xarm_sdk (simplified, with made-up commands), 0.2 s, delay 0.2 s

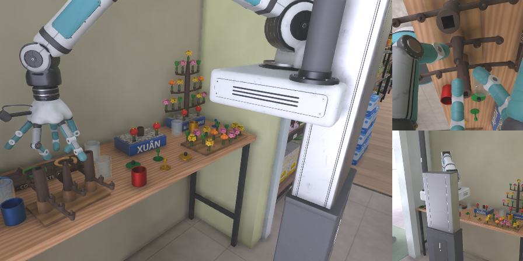R 517 437 179, 0 -1 -100, 43 -90 0, 43, tips 0 -30 146, 113 -37 129, 17 24 147, -17 24 146, -111 -36 131. Base. Camera -183 727 500, 56 -75 -34, -79 -61 5
arm.set_servo_cartesian([517.1, 437.0, 178.6, 179.8, 0.3, 25.6])
arm.set_gripper_position(232)
arm.move_thumb(0.0, -29.5, 146.1)
arm.move_index(112.7, -36.8, 129.2)
arm.move_middle(17.3, 24.0, 146.9)
arm.move_ring(-17.3, 24.0, 146.5)
arm.move_little(-111.3, -35.8, 130.8)
base.move(0.0, 0.0, 0.0)

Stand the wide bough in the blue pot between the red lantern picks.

arm.set_servo_cartesian([509.7, 471.1, 168.4, 180.2, -0.1, 21.7])
arm.set_gripper_position(231)
arm.move_thumb(0.0, -29.7, 146.2)
arm.move_index(112.9, -36.9, 129.0)
arm.move_middle(17.3, 23.9, 147.0)
arm.move_ring(-17.7, 24.3, 146.5)
arm.move_little(-113.9, -36.6, 127.9)
base.move(-0.1, 0.2, 0.0)
